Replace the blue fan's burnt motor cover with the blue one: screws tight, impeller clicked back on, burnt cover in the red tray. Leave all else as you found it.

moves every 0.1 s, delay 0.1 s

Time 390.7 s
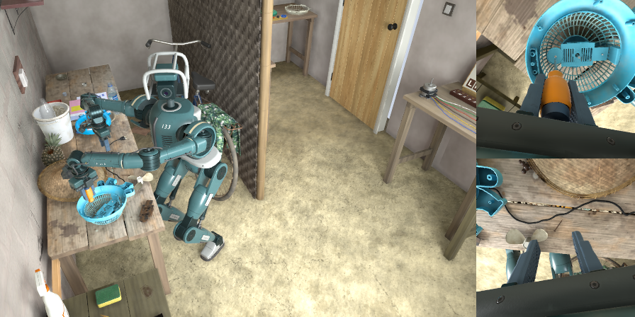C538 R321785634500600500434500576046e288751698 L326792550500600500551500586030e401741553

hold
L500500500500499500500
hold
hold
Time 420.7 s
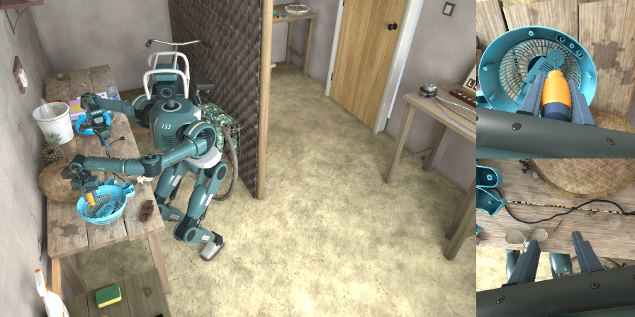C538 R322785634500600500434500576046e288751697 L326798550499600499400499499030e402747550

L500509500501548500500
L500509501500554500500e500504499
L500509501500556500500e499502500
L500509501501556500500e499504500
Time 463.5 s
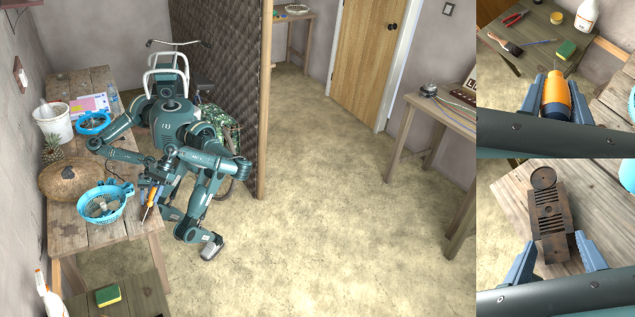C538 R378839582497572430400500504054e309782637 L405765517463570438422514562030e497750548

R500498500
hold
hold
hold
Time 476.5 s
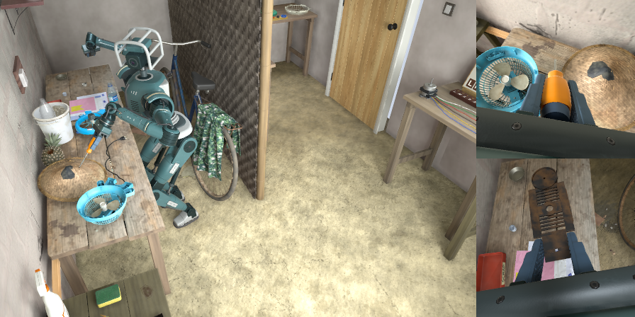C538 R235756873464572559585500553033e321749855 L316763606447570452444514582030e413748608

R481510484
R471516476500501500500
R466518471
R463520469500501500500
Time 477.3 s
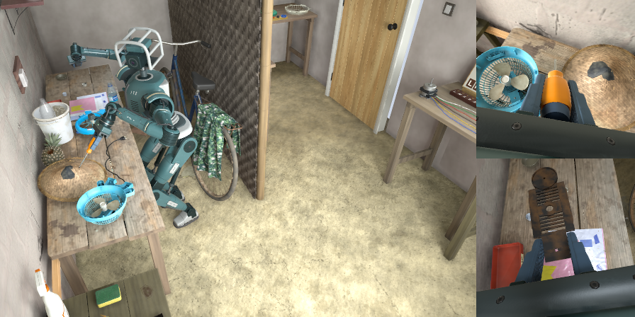C538 R212768854465572559586499551033e298750850 L316763606447570452444514582030e413748608

R463519469500501500500
R463520469
R463520468
R464519469500501501500
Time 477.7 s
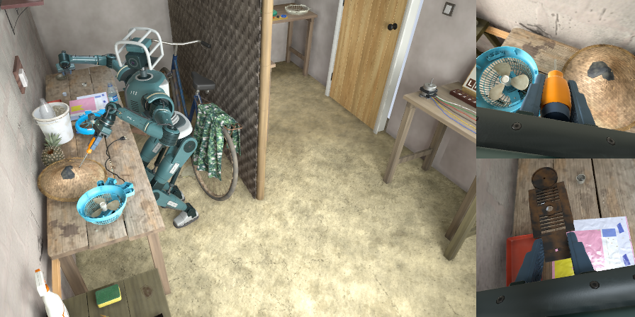C538 R196777841466572560587499550033e280755840 L316763606447570452444514582030e413748608

R464519469e467510466
R463519469e468508462
R464518469501500500500e471507459
R469516474e477506462
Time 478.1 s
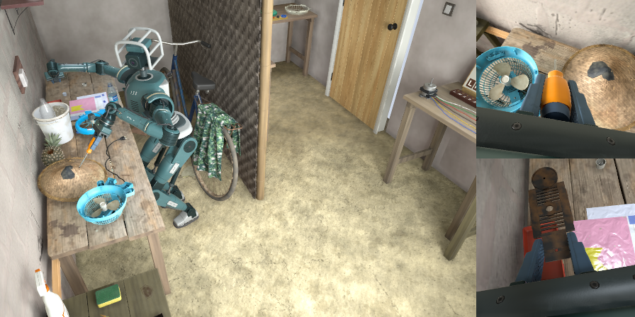C538 R180785828467572560587500549033e265759825 L316764606447570452444514582030e413748608

R476512480500500501500e482502469
R487507489
hold
R500500501500500500500
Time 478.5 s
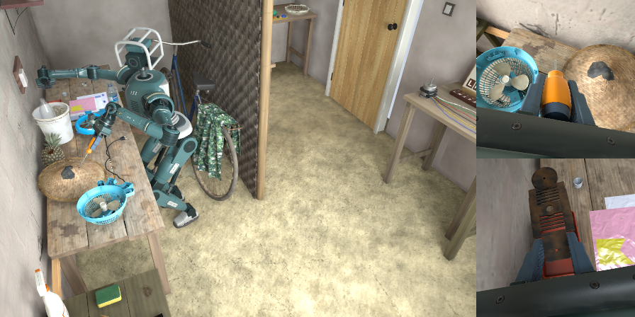C538 R170791819467572561588499548033e258761812 L316764606447570452444514582030e413748608

hold
hold
hold
Re500496501
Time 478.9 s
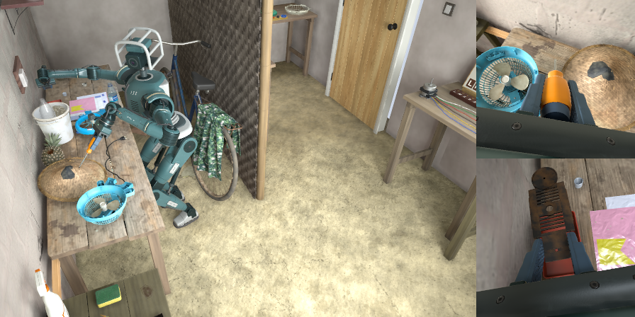C538 R169791820467572561588499548033e257761812 L316764606447570452444514582030e413748608

Re500491502
Re499487502
Re500488502
R500500500e500489502
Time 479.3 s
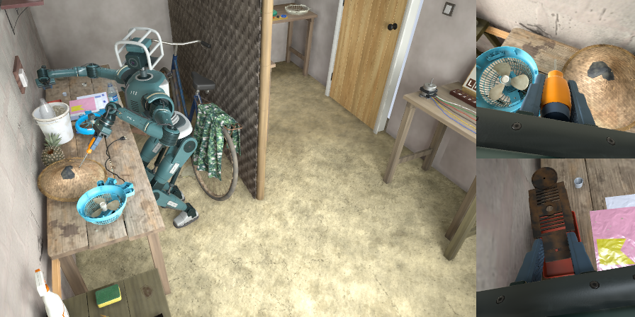C538 R169791820467572561588499548033e258758813 L316763606447570452444514582030e413748608

Re500488501 Le500499501
Re500489500
Re501488500
Re500486499
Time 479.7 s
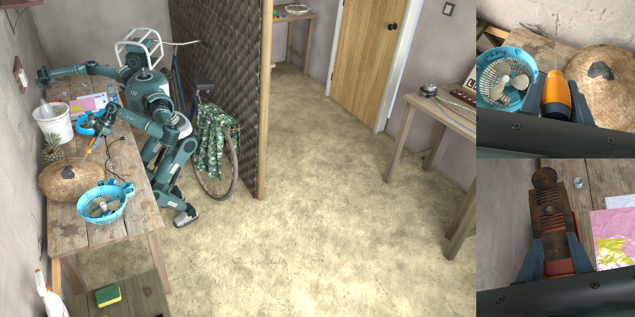C538 R169791820467572561588500548033e258753813 L316763606447570452444514582030e413748608

hold
hold
hold
Re499497499
hold
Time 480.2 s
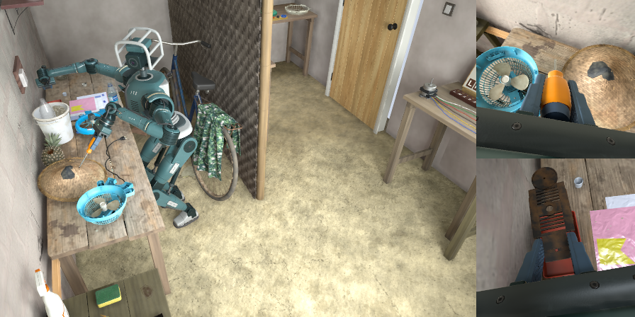C538 R169791820467572561588500548033e258749813 L316763606447570452444514582030e413748608

hold
R501512500
R502524499
R502535499
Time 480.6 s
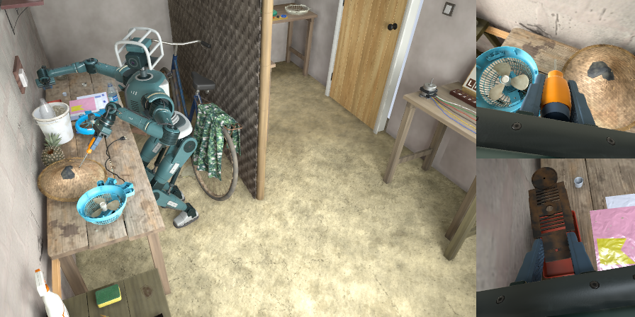C538 R170792820467572561588500548033e258749813 L316763606447570452444514582030e413748608

R502541499
R502545499499500499500
R501545499
R501543499
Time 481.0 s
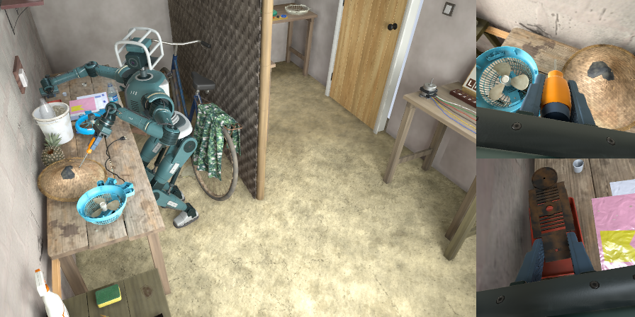C538 R170809819467572561588499548033e257755812 L316764606447570452444514582030e413748608

R502540499e497513492
R502531499e497508492
R500522499e498509493
R500518500e498509494
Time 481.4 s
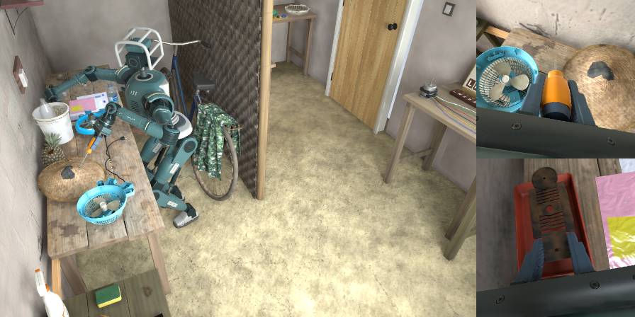C538 R171826819467572561588499548033e256761809 L316763606447570452444514582030e413748608

R500516500
R500512500
R500509500
R500506500
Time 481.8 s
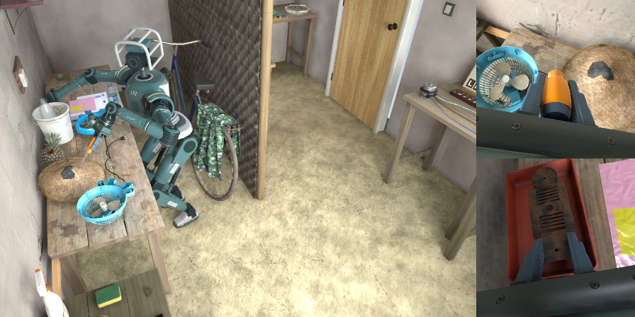C538 R171832819467572561588499548033e255764806 L316764606447570452444514582030e413748608

hold
hold
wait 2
R500501500
R500503500
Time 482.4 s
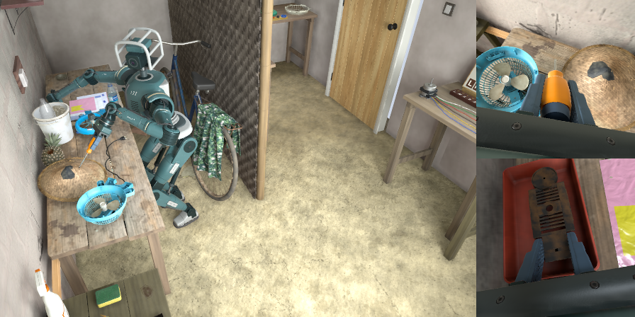C538 R171834819467572561588499548033e255765806 L316763606447570452444514582030e413748608

R500504500
R500504500
R500504500
R500504500
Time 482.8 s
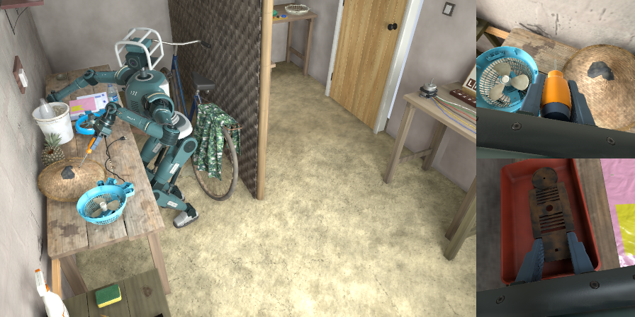C538 R171836819467572561588499548033e255766805 L316763606447570452444514582030e413748608

R500504500
R500504500
R500500500
hold
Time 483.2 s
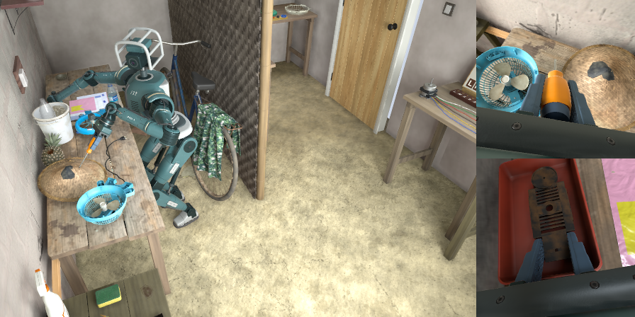C538 R171837819467572561588500548033e255767805 L316763606447570452444514582030e413748608

hold
hold
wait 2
R500500501500500500512
hold
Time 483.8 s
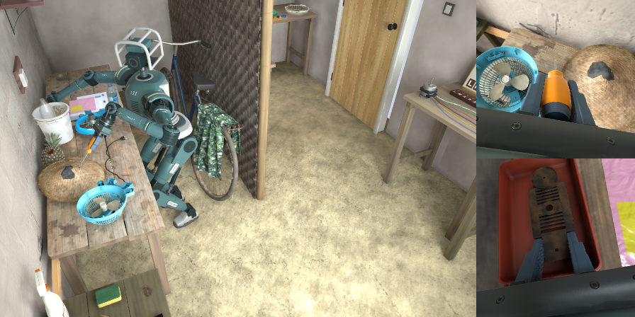C538 R171837819467572561588499548033e255767805 L316764606447570452444514582030e413748608

R500500500500501500500
hold
hold
hold
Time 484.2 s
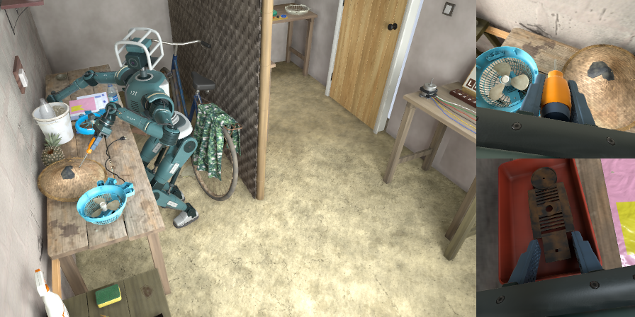C538 R171837819468572561588499547045e255767804 L316764606447570452444514582030e413748608

R500490500
R500480500
R500470501
R500465501
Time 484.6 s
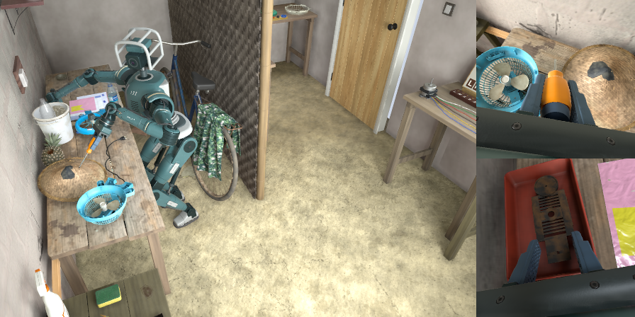C538 R171831819468572561588499548045e255765806 L316763606447570452444514582030e413748608

R500462502
R501461502
R506460506
R514461512501499500500
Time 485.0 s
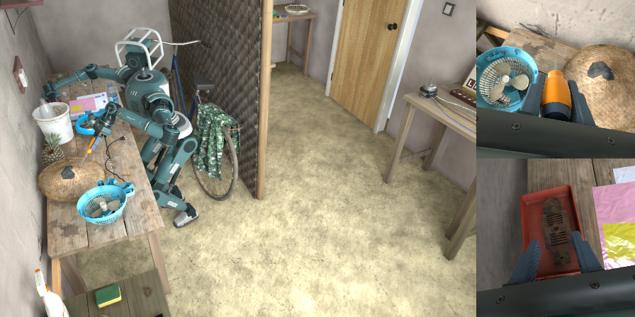C538 R171815820468573561588499548045e257758812 L316764606447570452444514582030e413748608

R524464521
R531468527500499500500
R534470530
R535471530500499500500
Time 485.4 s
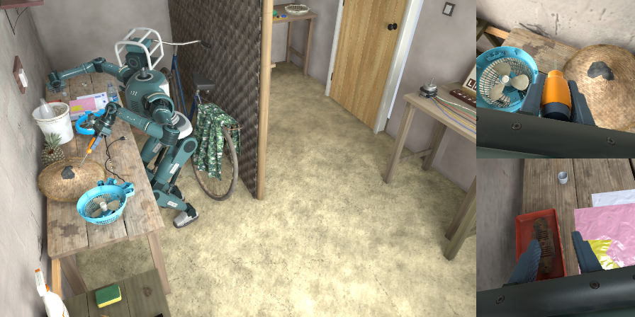C538 R182800829467572560587499549045e266753826 L316764606447570452444514582030e413748608

R535472530
R535472530
R535471530500499500500
R535471530
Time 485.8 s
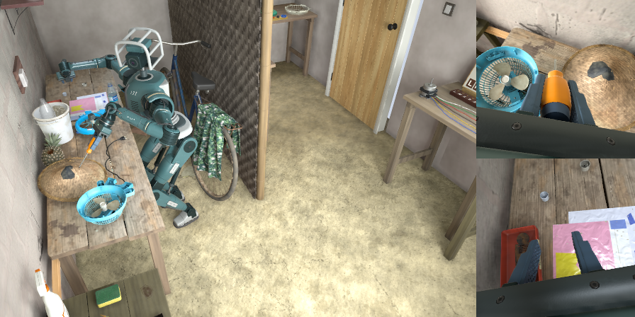C538 R198787841466572560587500550045e281755841 L316764606447570452444514582030e413748608

R535471530e532514518
R535472530501499500500e529515514
R535471530e528514512
R535471530e525512509
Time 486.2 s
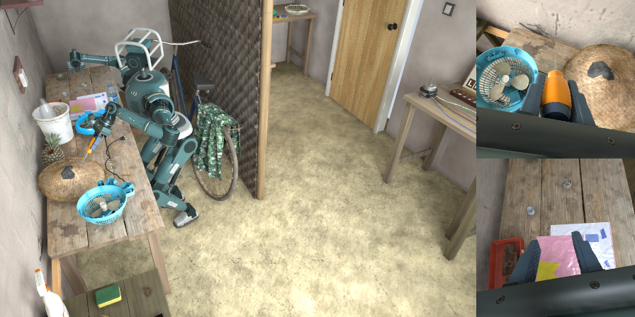C538 R213775854464572559586500552045e296760849 L316763606447570452444514582030e413748608

R535472529500499499500e523512507
R534472529e519510505
R530476525
R523482519
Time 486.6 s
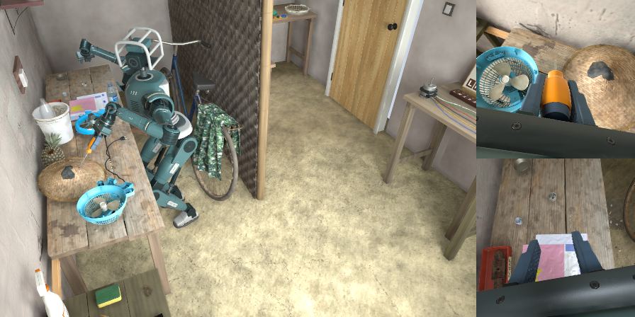C538 R228762866464573559585500553045e306765852 L316764606447570452444514582030e413748608

R512490510501500500500
hold
hold
hold
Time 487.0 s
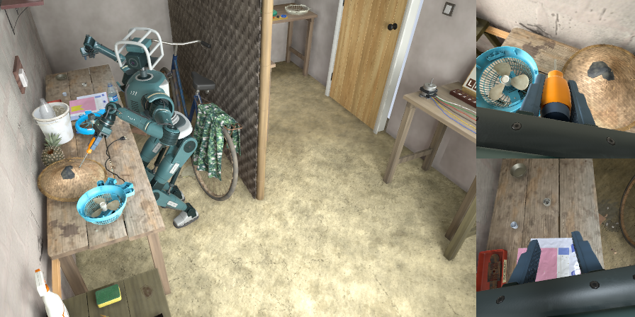C538 R233759869464572559585499553045e309766853 L316764606447570452444514582030e413748608

R500500500
B500503500
B500508500
B500514500
B501520500
